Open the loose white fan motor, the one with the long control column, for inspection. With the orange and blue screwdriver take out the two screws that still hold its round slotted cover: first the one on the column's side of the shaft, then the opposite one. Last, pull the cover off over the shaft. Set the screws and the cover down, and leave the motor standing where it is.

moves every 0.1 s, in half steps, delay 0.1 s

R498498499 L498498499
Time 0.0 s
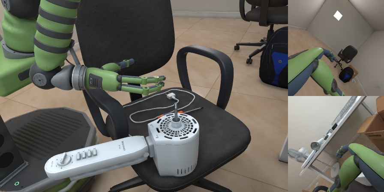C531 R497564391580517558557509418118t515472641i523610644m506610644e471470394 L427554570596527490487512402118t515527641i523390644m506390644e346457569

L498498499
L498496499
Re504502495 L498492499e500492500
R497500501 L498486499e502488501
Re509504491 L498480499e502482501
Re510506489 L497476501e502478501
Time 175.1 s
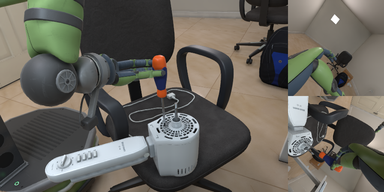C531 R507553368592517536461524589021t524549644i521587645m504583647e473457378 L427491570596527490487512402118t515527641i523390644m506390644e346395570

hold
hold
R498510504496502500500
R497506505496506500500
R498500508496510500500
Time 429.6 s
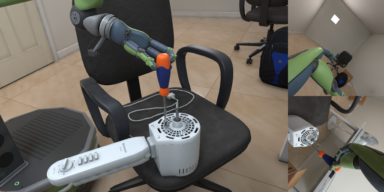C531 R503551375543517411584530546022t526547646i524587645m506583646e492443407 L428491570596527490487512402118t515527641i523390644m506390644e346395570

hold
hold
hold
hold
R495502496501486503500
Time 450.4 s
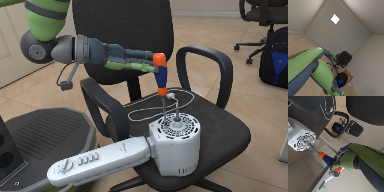C531 R503552372592512463533526591021t525548646i522586645m505582647e478449384 L427491570596527490487512402118t515527641i523390644m506390644e346395570

R498512486497462505500e478502476
hold
hold
hold
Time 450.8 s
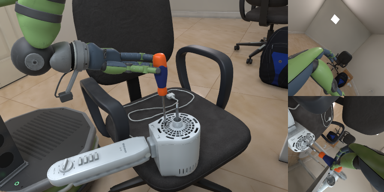C531 R503552371598513483513526596021t525549646i522587645m504582647e475449380 L427491570596527490487512402118t515527641i523390644m506390644e346395570

hold
hold
R496510509496522503500
R495510520496550503500
R496506527496570505500
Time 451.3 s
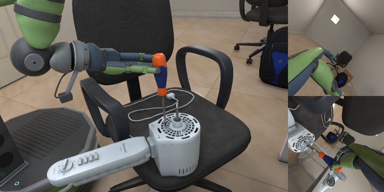C531 R503552371597513482514526596021t525549646i522587645m504582647e474449380 L427491570596527490487512402118t515527641i523390644m506390644e346395570

R496504527497572505500
R498500523497562505500
R498496517498550504500
R499488511498536504500
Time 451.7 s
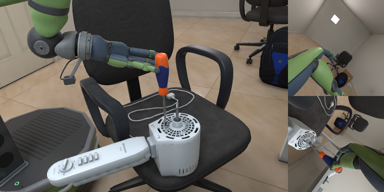C531 R503552373584513447549526583021t525549646i523587645m505582647e476446381 L427491570596527490487512402118t515527641i523390644m506390644e346395570

R499480506498524504500
R500472504499520502500
R501468507500520500500
hold
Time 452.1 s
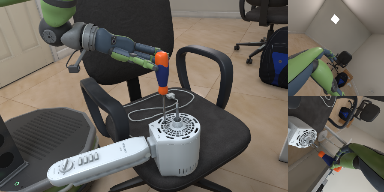C531 R502550373573514433562528573020t527549645i524587645m506582647e477443383 L428491569596527490487512402118t515527641i523390644m506390644e346395570

R500486504
hold
hold
hold
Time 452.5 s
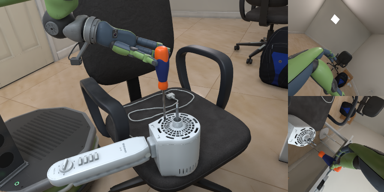C531 R503547374569514429566528569020t527549645i524587645m506582647e477440384 L428491570596527490487512402118t515527641i523390644m506390644e346395570

R497494516500516500500
R497490534500532500500
R508488557500550500500e522504524
R522488569500560500500e528512534
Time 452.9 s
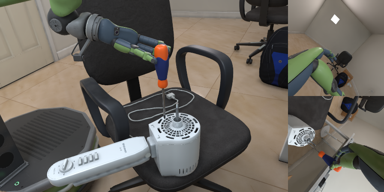C531 R502547375564514424571528565020t527549645i524587645m506582647e478440385 L427491570596527490487512402118t515527641i523390644m506390644e346395570

R540492568500566500500e533516541
R554496562500568500500e534522544
R566500543500568500500e532520540
R572504526500566500500e526522533
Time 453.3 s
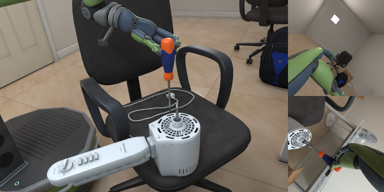C531 R507545385531514406590528533020t527549645i524587645m506582647e483442391 L428491570596527490487512402118t515527641i523390644m506390644e346395570

R569510505502562501500e519528525
R563516490502554501500
R545520480503542499500
R531522477501526498500
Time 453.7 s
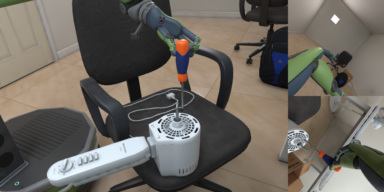C531 R517548386498514401596528502020t527549645i524587645m506582647e486446395 L428491570596527490487512402118t515527641i523390644m506390644e346395570

R514522480501510498500
R506518487500498500500
R501510494500494500500
R499504497500494500500
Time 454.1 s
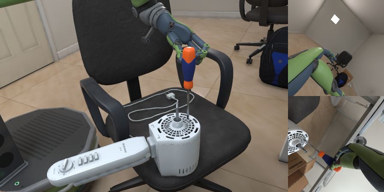C531 R519551383491514401596528495020t527549645i524587645m506582647e487450396 L428491570596527490487512402118t515527641i523390644m506390644e346395570

R496502498
hold
hold
hold
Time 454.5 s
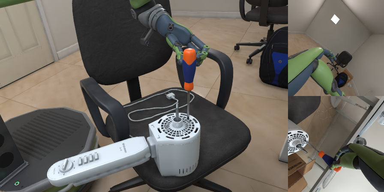C531 R519552383493514401596528497020t527549645i524587645m506582647e487450396 L428491570596527490487512402118t515527641i523390644m506390644e346395570

R497502501499498497500
R496506500498498495500
R496508500498496495500
R496508500499496497500
hold
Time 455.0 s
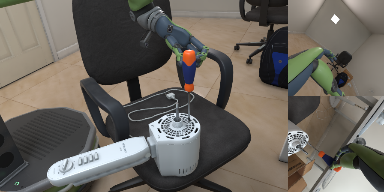C531 R519553383495513401597526498020t527549645i524587645m506582647e487452396 L428491570596527490487512402118t515527641i523390644m506390644e346395570

R498502499
R498502499500498500500e496508494
R498504499
R496502500
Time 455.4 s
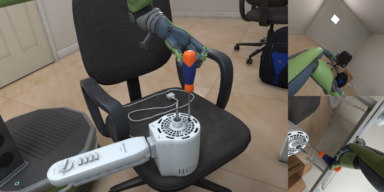C531 R519553383496513401597526500020t527549645i524587645m506582647e487452396 L427491570596527490487512402118t515527641i523390644m506390644e346395570

R496502500
hold
hold
R493502496502488501500
R489502495502478501500
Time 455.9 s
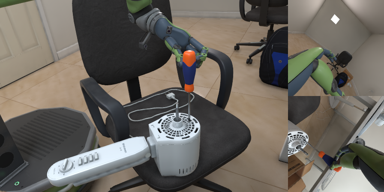C531 R519553383497513401597525500020t527549645i524587645m506582647e487453395 L428491570596527490487512402118t515527641i523390644m506390644e346395570

R487502491502468501500
R487502491502466501500
R490502493502474501500
hold
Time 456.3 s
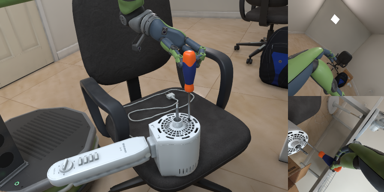C531 R519553382510513401596525513020t527549645i524587645m506582647e486451395 L428491570596527490487512402118t515527641i523390644m506390644e346395570

hold
hold
hold
R496504503
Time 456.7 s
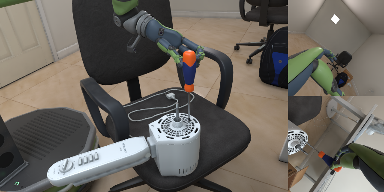C531 R519553382516514402595525519020t526549645i524587645m506582647e486450394 L428491570596527490487512402118t515527641i523390644m506390644e346395570

R496508505501502503500e499510497
R496510509
R494512508
R493514505501496503500
R491514505501490503500
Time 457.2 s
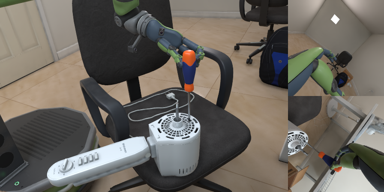C531 R519554383515513402595525518021t526549646i523587645m505582647e486451394 L427491570596527490487512402118t515527641i523390644m506390644e346395570

R487514498501478503500
R486514493501468503500
R482514487500458504500e488494483
R481512484502452505500e483488476
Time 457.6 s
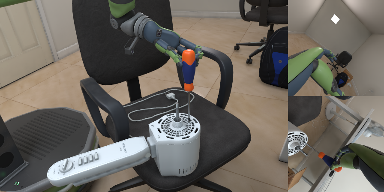C531 R519554383523513404594524526021t525549646i523587645m505582647e486451394 L427492570596527490487512402118t515527641i523390644m506390644e346395570

R482512482502448505500
R482512482502450505500
R486512487501462507500
hold
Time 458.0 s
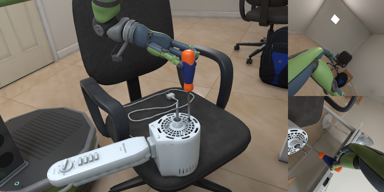C531 R518554381547512413584523548021t525549646i523587645m505582647e484449391 L427491570596527490487512402118t515527641i523390644m506390644e346395570

hold
hold
hold
hold
